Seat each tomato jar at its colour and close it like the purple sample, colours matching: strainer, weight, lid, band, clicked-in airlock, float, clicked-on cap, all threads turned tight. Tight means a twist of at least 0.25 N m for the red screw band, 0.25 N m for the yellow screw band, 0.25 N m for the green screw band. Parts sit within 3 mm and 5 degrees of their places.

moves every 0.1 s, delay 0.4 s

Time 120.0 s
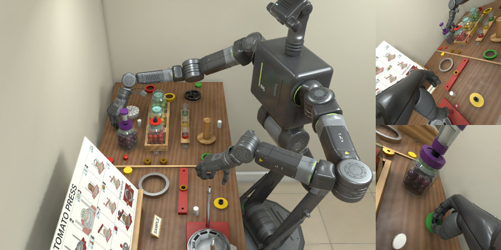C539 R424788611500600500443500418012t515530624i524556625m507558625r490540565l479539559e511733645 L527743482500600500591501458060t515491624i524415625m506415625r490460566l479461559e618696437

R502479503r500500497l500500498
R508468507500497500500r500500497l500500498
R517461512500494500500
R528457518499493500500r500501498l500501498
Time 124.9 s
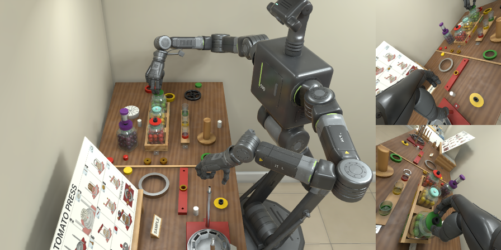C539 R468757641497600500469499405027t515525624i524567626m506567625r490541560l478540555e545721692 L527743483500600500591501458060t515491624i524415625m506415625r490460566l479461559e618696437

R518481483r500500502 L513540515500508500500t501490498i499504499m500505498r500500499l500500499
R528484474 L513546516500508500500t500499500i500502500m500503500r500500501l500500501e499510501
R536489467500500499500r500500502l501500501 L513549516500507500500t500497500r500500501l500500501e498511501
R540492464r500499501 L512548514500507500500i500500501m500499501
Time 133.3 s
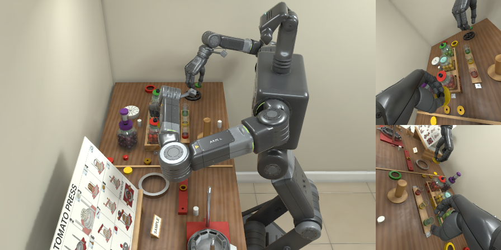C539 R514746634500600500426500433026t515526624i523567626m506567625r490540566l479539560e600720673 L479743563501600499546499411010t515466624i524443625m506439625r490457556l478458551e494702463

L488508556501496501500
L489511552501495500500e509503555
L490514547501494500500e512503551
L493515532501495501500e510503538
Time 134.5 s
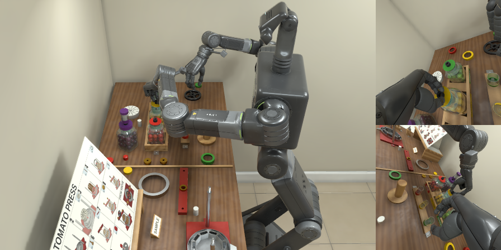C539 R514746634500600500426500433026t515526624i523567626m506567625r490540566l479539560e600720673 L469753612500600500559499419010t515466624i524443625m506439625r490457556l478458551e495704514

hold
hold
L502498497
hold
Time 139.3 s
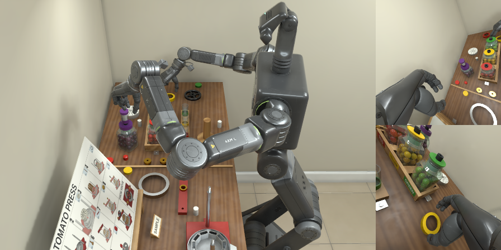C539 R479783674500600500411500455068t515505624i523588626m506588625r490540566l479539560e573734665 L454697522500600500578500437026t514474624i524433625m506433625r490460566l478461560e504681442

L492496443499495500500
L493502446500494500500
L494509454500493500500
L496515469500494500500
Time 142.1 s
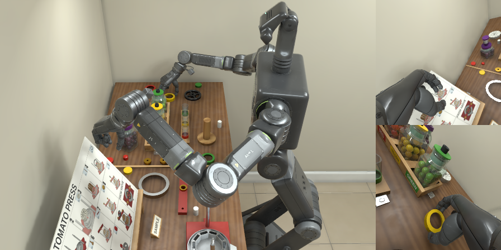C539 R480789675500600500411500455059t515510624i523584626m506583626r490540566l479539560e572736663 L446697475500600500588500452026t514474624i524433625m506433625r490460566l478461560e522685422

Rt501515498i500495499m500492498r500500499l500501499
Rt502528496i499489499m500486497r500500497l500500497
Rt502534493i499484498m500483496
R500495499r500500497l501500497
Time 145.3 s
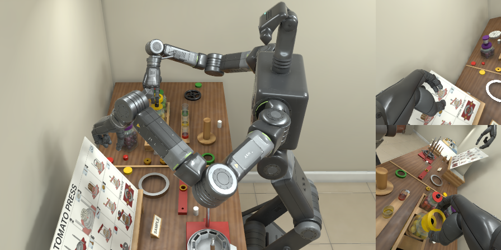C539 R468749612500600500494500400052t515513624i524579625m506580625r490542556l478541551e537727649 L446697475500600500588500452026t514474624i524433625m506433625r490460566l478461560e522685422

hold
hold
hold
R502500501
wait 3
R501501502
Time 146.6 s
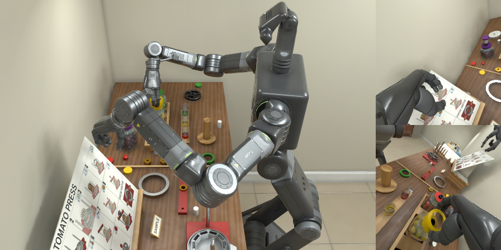C539 R469751612500600500499500400052t515513624i524579625m506580625r490542556l478541551e536728648 L446697475500600500588500452026t514474624i524433625m506433625r490460566l478461560e522685422

R501510500
R501507500
hold
R501506501
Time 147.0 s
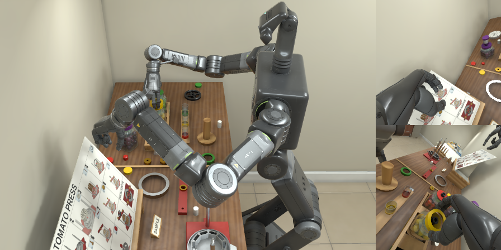C539 R469755612500600500499500400052t515513624i524579625m506580625r490542556l478541551e537729648 L446697475500600500588500452026t514474624i524433625m506433625r490460566l478461560e522685422

hold
Rm500484497r500501499
hold
R502506501502512500500t502531493i499487498m500486497
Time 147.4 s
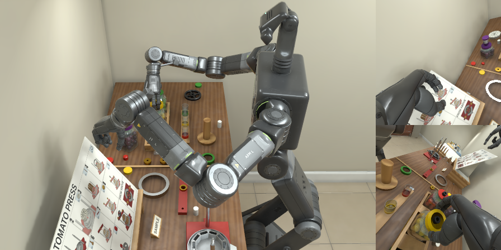C539 R469757612500600499499499400052t515512624i524578625m506579625r490542556l478541551e538730648 L446697475500600500588500452026t514474624i524433625m506433625r490460566l478461560e522685422

R502506501502534499500t502528495i499488499m500487498
R501506501501553499500t502526495i498490499m499488498
R501501502500561500500t502524496
R502500502500563501500t502523497i498490499m499488498
R502501502500562501500t502524496i499489498m500487497
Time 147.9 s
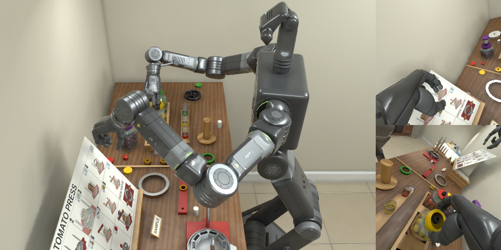C539 R469757612500600499495499400052t515512624i524578625m507579625r490543556l478541551e539731648 L446697475500600500588500452026t514474624i524433625m506433625r490460566l478461560e522685422

R501501501500562500500t502527495i499487498m500486497
R501501501500561500500t502528494i499486498m500485496
R501500501500562500500t503531493i498484498m500483496
R501500501500563500500t503533492i498483497m500482495
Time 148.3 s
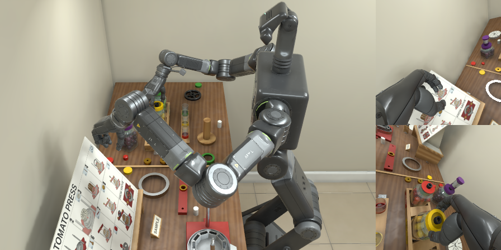C539 R469759612500600500437500423052t515512624i523579625m506580625r490543556l478541551e552738653 L446697475500600500588500452026t514474624i524433625m506433625r490460566l478461560e522685422

R501500501501550500500
R502500501501529500500t502530493i499485497m499484496
hold
Rt502524496i499488499m500487497
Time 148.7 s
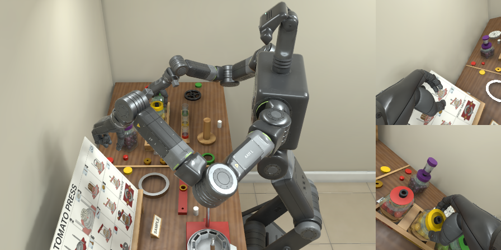C539 R469759612500600500400500504052t515513624i524579625m506580625r490543556l478541551e554744648 L446697475500600500588500452026t514474624i524433625m506433625r490460566l478461560e522685422

hold
Rt501518498i499491499m500490498
R501500501500499500500t500506500i500497500m500496500
R501500501500494500500t499500500i500500499m499500500
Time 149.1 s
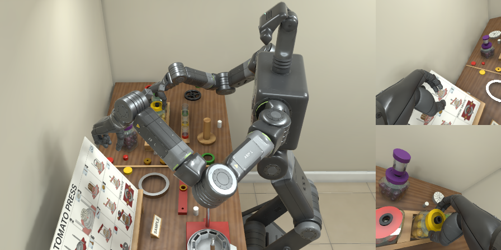C539 R468759612500600500412500548052t515513624i524579625m506580625r490543556l478541551e549747640 L446697475500600500588500452026t514474624i524433625m506433625r490460566l478461560e522685422

R502500501500475500500t500499500i500501500m499501500
R502500500500455500500t500499500i500502500m500502500
R502500501499443500500t500498500i500502500m500502500
R502499501499441500500t499497500i500503500m500504500
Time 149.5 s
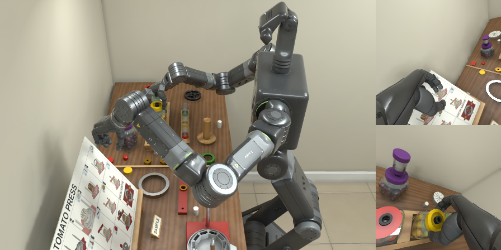C539 R468759612500600500412500547054t516511624i524580626m506581626r490543556l478541551e549747640 L446697475500600500588500452026t514474624i524433625m506433625r490460566l478461560e522685422

R501498501499440500500
R500497500499440501500m500501500e492482512
R500497500499440501500i500499500m500499500r500499504l500500502 Le502497499
R500498501499439501500t499503500i500497500m501497500r500497511l501498509
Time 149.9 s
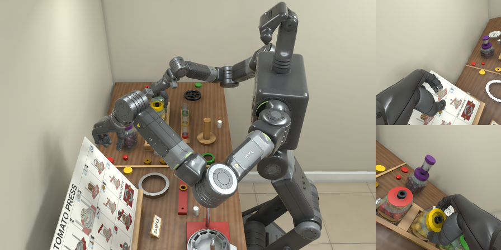C539 R469760612501600501400501490059t516509624i524583625m506583626r490543556l478541551e554744649 L446697475500600500588500452026t514474624i524433625m506433625r490460566l478461560e522685422

R501498501499440500500t500505500i500495500m501495500r500498510
R501498500499443500500t500505500i500495500m500495500
R501498500499461500500t500504500i499500500m500498500
R501498500500485501500t500506500i499497500m500497499
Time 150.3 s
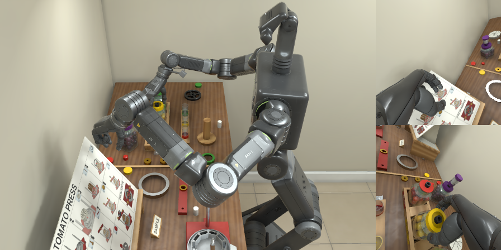C539 R469760612501600501438501422062t515507624i524584625m506585626r490542558l478541552e552736655 L446697475500600500588500452026t514474624i524433625m506433625r490460566l478461560e522685422

R502499501500518501500t500519498i499491499m500492498r500500497l500500498
R502499501500543500500t501531494i499484498m500486496
R502499501500558500500t502534492i499484497m500485496r500500497l501500497
R501499501500561500500t504534492i499482497m500483496r500500497e535517511
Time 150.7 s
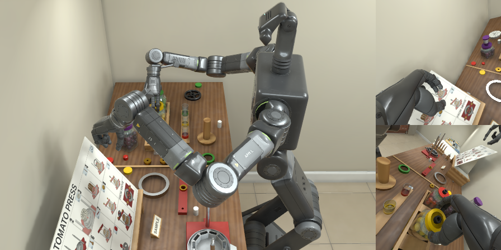C539 R469759612500600500495500400056t516510625i524582625m506581626r490540566l479539560e539730650 L446697475500600500588500452026t514474624i524433625m506433625r490460566l478461560e523684422

R501499500500562501500r500500497l501500498
R501499500500562501500t505533492r500500497l500500498
R501499500500562501500m499483496r500500497l500500498
R501499500500562500500t505525495i498485498m499486497l500500498
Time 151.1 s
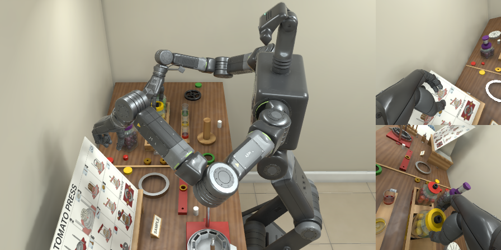C539 R469759612501600501454501411052t513513624i524580625m506580625r490540563l479539558e548734654 L446697475500600500588500452026t514474624i524433625m506433625r490460566l478461560e523684422

R501499500500562500500t505523496i498487498m499487497r500501497l500501498
R501499500501558500500t504522496l500501498
R501498500501540501500t504525495i498486498l500501498
R501498500501519501500t503528494i498484498m500486497r499501499
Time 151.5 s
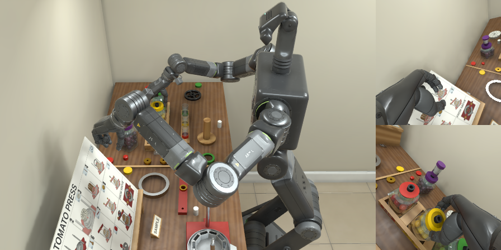C539 R469760612500600500401500484052t514514624i525580625m507580625r490540560l479540555e556740654 L446697475500600500588500452026t514474624i524433625m506433625r490460566l478461560e523684422

Rt503530493i498483497m500485496l500501499
Rt503532492i499482497m500484496r500501499
Rt504533492r500501499l500501499
Rt503532492r500501499
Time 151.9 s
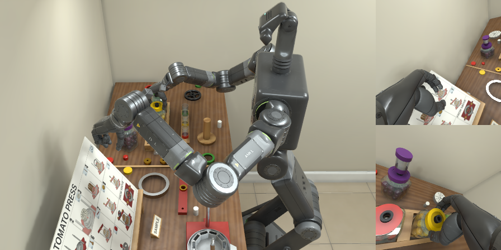C539 R469760612500600500411500546052t515513624i524581625m506580625r490541557l479541552e549746643 L446697475500600500588500452026t514474624i524433625m506433625r490460566l478461560e523684422

R501498500500500500500t503531493
Rt503529494i498483498m499485497
Rt503527495i498484498m499486497
R501498500t503526495i498485498m500487497
Rt503524496i498486498m500488497
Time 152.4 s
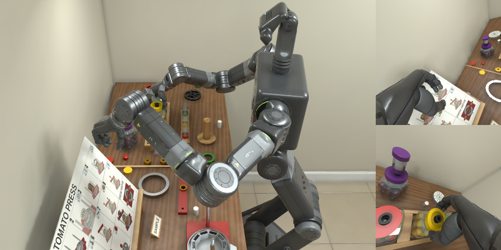C539 R469760612500600500412500548052t515513624i524581625m506580625r490542556l478542551e549746642 L446697475500600500588500452026t514474624i524433625m506433625r490460566l478461560e523684422

Rt503523496
Rt503524496i499486498
R501498500500499500500t501512499i500493500m500494499
R501498500500498500500t500501500i501500500m501500500
R501498500500486500500t500499500i500501500m500501500
R501498500500465500500t500499500i500502500m500502500
R502499501500448500500t500499500i499502500m500502500
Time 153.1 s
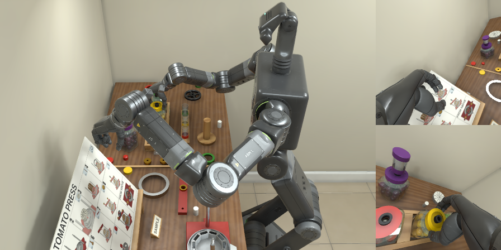C539 R469760612500600500412500548053t515513624i524581625m506580625r490543556l478542551e549746642 L446697475500600500588500452026t514474624i524433625m506433625r490460566l478461560e523684422

R502499502499441500500t500498500i500503500m500502500
R502499502499441500500t500497500i500502500m500503500
R501499502499440500500i500501500e498482514
R501499501499440500500i500499500m500500499r500500503l500498503
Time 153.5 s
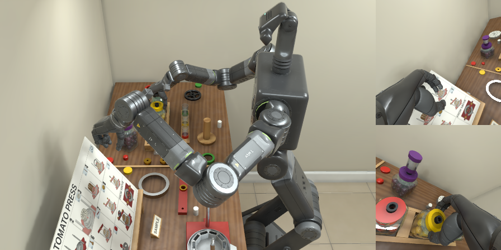C539 R468759612500600501402500520057t515510625i524582626m506583626r490543556l478542551e551745646 L446697475500600500588500452026t514474624i524433625m506433625r490460566l478461560e523684422

R500499500499440500500t500501500m500499500r500499504l500499503
R500499500499440500500t500505500i500496500m500495500r500498510l501497508
R501499500499440501500i500496500
R501498500499451501500t500504500i500495500m500495500l501499505
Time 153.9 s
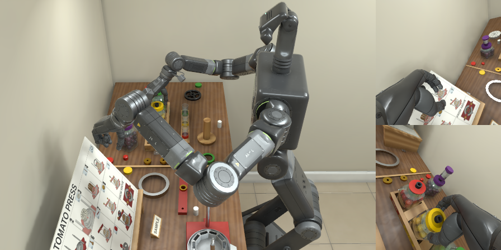C539 R469760612501600501417501444062t515508625i524585626m506585626r490543556l478542551e555737655 L446697475500600500588500452026t514474624i524433625m506433625r490460566l478461560e523684422

R502498500500471501500t499500500i500500499m500499500
R502498500500501500500t499513499i500495500m500495499r500500499l500501499
R502499501500531500500t500526496i499490499m500489497r500500497l500500497
R502500501500552500500t502535492i499485498m500485496
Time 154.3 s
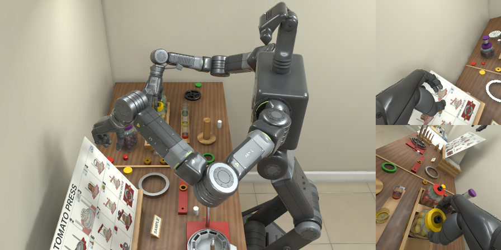C539 R469760612500600500482500402056t516511625i524582626m506582625r490540566l479539559e544731652 L446697475500600500588500452026t514474624i524433625m506433625r490460566l478461560e523684422

R501499501500561500500m500484496r500500497l501500497
R501499501500562500500t504534491i498483497m500482495r500500497e532515510
R501499500500561500500t504533492r500500497l501501498
R501499500501562501500i498482497r500500497l500501498
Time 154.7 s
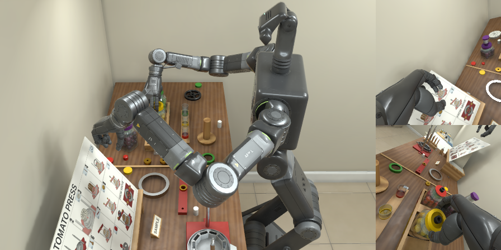C539 R469759612500600500482500402053t515512625i524580625m506581625r490540565l479539558e542730652 L446697475500600500588500452026t514474624i524433625m506433625r490460566l478461560e523684422

R501499500501562501500t503530494i498484498m499483496l500500498
R501499500500561500500t503523496i498488499m500486498r500501497l500500498
R500499500500562500500t502519497i498490499m500488498l500501498
R501499500500550500500i499490499m500489498r500501498
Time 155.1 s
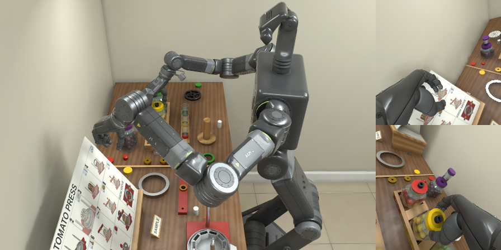C539 R469760612501600500411501455052t515514624i524580625m506581625r490540561l479540555e555736656 L446697475500600500588500452026t514474624i524433625m506433625r490460566l478461560e523684422

R501499500500528500500t502522496i499489498m500488497r500501498l500501499
R501499500500509500500t502528494i499486498m500485496l500501499
Rt503533492i498484497m500483495r499501499
Rt503534492i498483498r499501499
